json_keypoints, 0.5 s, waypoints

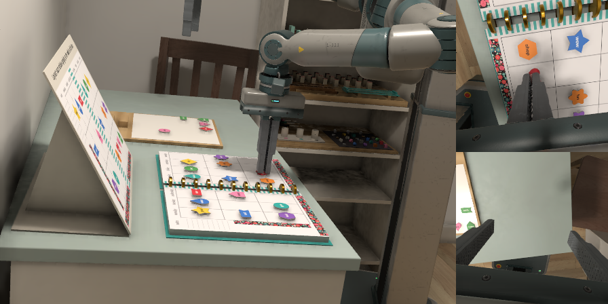R 625 -16 231, 0 0 -100, 0 -100 0, 128. L 339 598 33, 0 0 -100, 97 25 0, 3. Base. Camera 300 2033 478, 8 -96 -28, -99 -12 11
{"right": {"points": [624.9, -15.9, 350.8, 624.7, 57.8, 230.6, 624.6, -90.2, 231.0]}, "left": {"points": [339.3, 598.0, 152.6, 350.5, 601.1, 32.6, 327.9, 595.1, 32.6]}, "base": [0.0, 0.0, 0.000]}

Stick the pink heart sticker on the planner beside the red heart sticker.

{"right": {"points": [625.0, -16.6, 351.3, 624.9, 57.3, 231.2, 624.8, -90.7, 231.3]}, "left": {"points": [420.5, 436.1, 178.0, 449.4, 443.4, 58.0, 391.8, 429.2, 58.0]}}
